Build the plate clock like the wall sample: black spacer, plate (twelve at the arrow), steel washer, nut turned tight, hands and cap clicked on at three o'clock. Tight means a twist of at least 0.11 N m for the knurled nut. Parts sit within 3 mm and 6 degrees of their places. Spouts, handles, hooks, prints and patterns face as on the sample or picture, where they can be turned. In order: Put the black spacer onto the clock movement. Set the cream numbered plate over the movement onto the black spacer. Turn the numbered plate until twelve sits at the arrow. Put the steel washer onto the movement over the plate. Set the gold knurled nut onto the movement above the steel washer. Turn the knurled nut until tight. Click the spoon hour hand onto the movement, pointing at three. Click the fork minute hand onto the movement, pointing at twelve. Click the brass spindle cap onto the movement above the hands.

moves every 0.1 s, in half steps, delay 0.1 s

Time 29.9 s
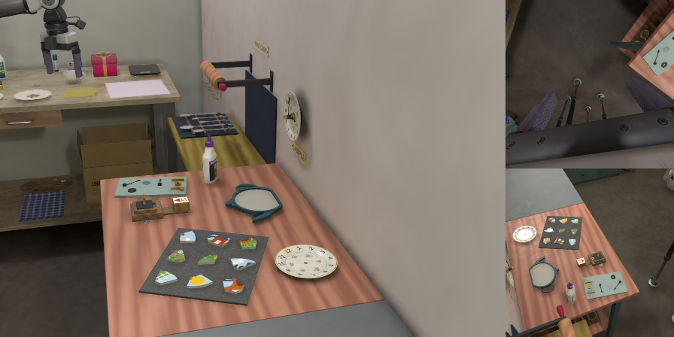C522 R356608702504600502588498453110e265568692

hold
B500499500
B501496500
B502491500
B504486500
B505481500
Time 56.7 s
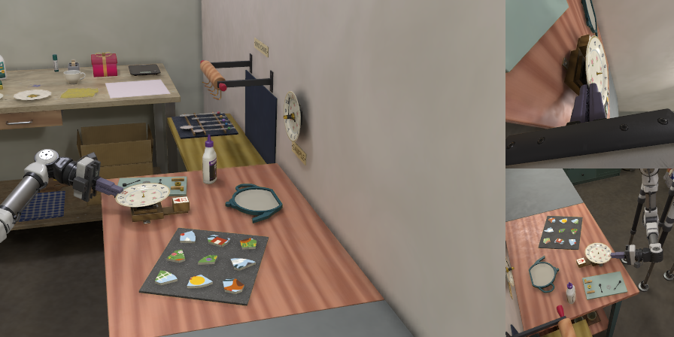C522 R414669613592526470524403492002e333674547

R502508500
R502506498
R504506498502500504500
R504506500503500510500
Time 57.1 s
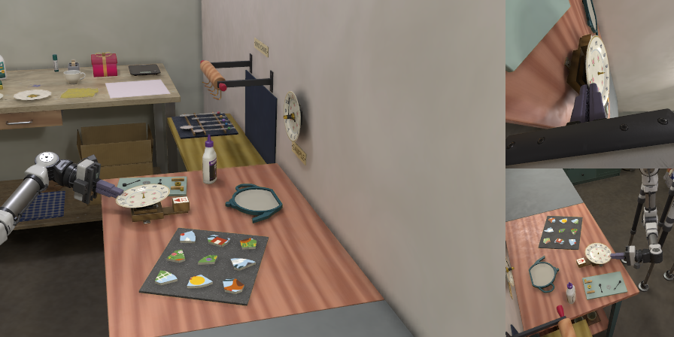C522 R414670613592525469524403492002e334674546

R500504500505500513500
hold
hold
hold
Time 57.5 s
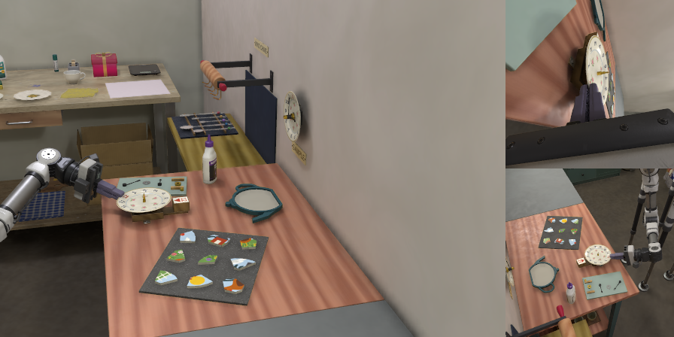C522 R414671613590532470530405490002e332674547

R500500502500500500512
hold
R500500500
R500500500
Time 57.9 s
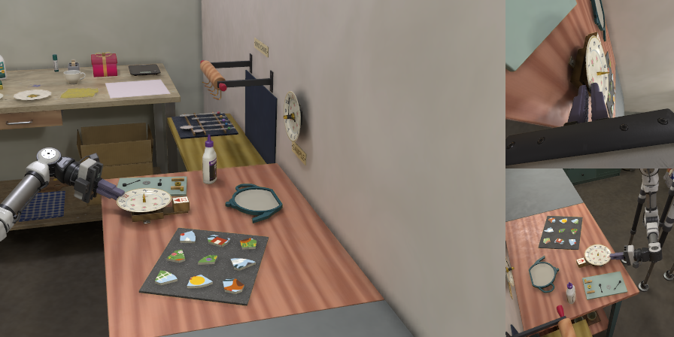C522 R414671613590532470530405490014e332674548

hold
hold
R490498503498498502540
R479496506495498506540
R477490506492494517540
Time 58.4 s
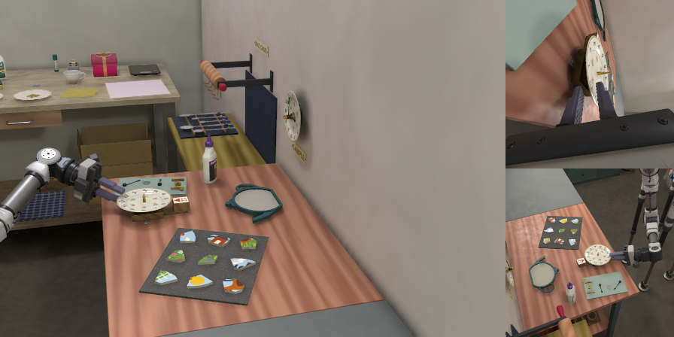C522 R414671613590532470531405490029e332674547

R485486505489492529527
R498482500487490535500e475488532
R504482498487488535500e487488535
R511482495487486535500e491488535
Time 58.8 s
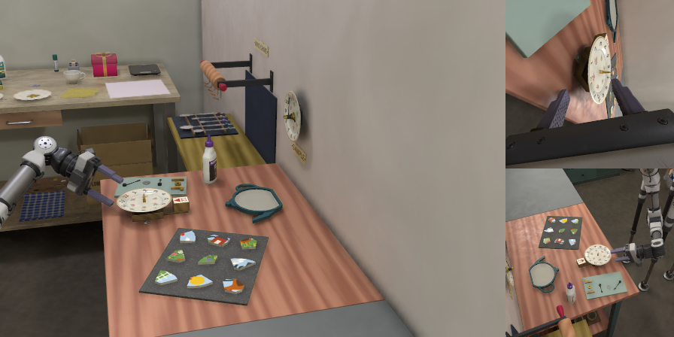C522 R411668614584547473549413500070e327671553

R513484495487486535500e488484539
R516488496487484535500e494484542
R517490494489484533500e498482544
R519490494491482533500e496480546
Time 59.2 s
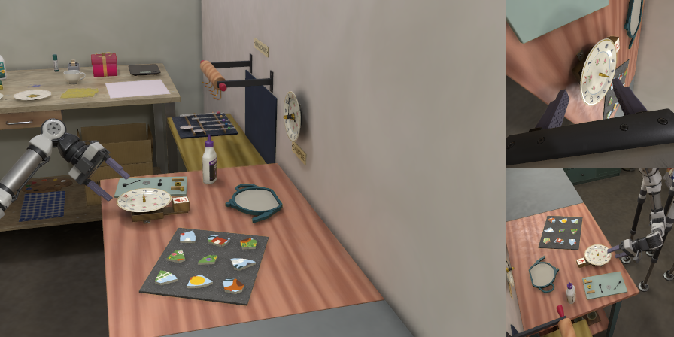C522 R413665614574563476566426512070e325669559

R519490494491482533500
R519492494491480533500
R519494494493478533500e492464562
R519494494495478534500e487454569
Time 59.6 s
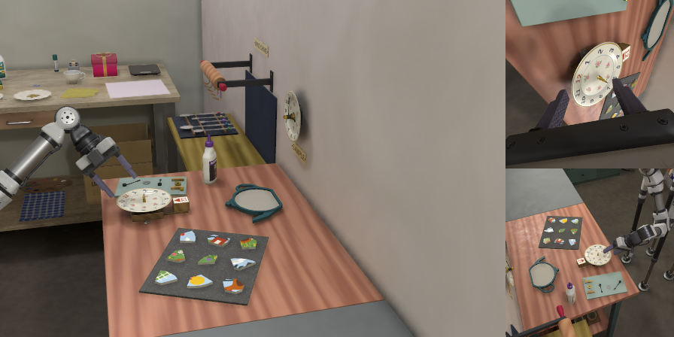C522 R417663612561577480579444525070e324664570

R519494492495478532500e489444575
R521494494495478532500e497442576
R521496494497476532500e505438575
R521496492499476530500e513436572
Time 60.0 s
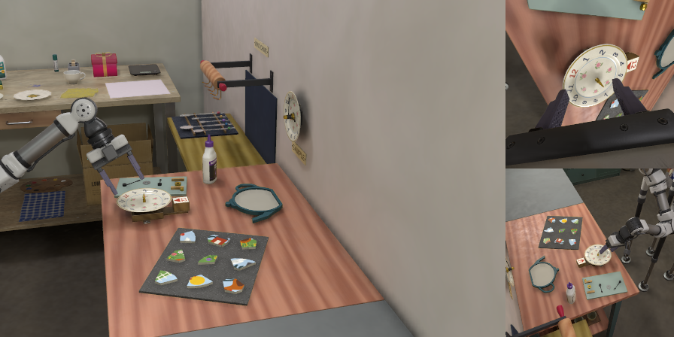C522 R420662611544589486584464540070e323653585

R519498492499476530500e520434568
R519500492499474530500e528432565
R521502494501474530500e536432562
R521504492503474528500e543432556
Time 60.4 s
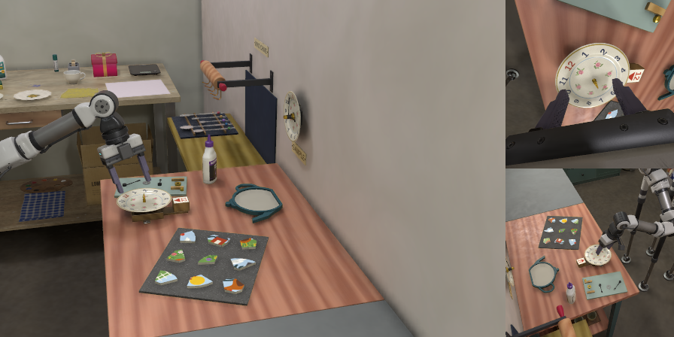C522 R425662610524597492581485557070e328637602

R521506494505474529500e547434551
R517512494505474529500e550438543
R515520495505476527500e547444535
R508534497504484516500e526458523
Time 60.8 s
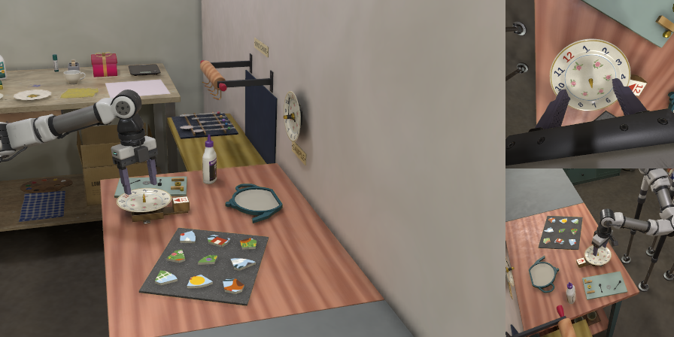C522 R428663609507600498572496569070e336627609

R506544497501494506500e507472513
R502540500e496490504
R500526500
R500514500
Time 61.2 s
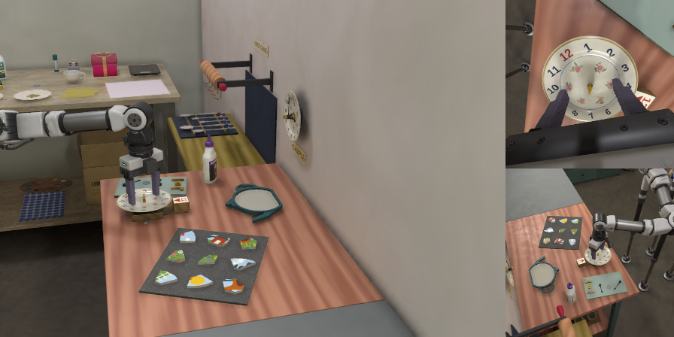C522 R430670608499600500568500574070e339620613

hold
hold
R500504500
R500506500
hold
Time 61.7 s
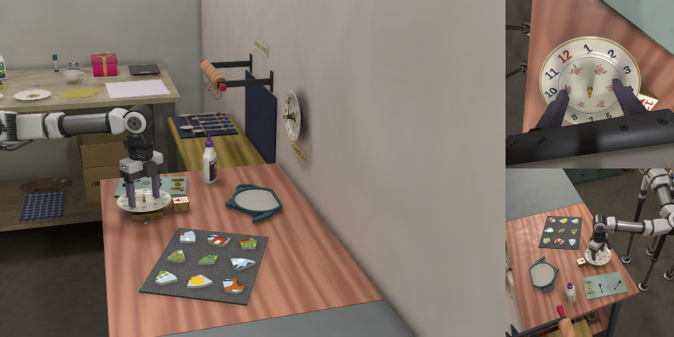C522 R430672608500600500568500574070e339621612

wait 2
R500504500500504500500
R500504500500528500500
R500504500500558500500
R500504500498588500500
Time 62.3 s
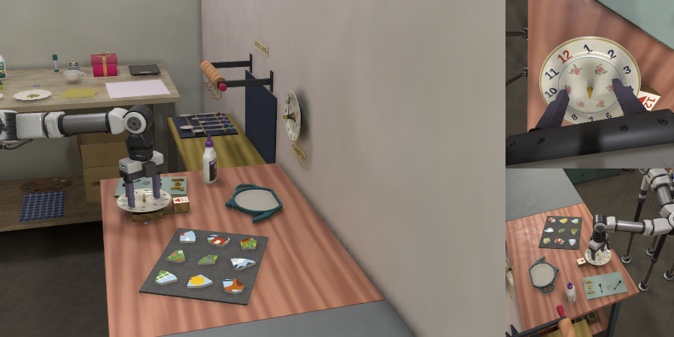C522 R430672608500600501576500565070e339620613

R500504500498606498500
R500504500500614498500
R500504500500618498500
R500504500500618498500
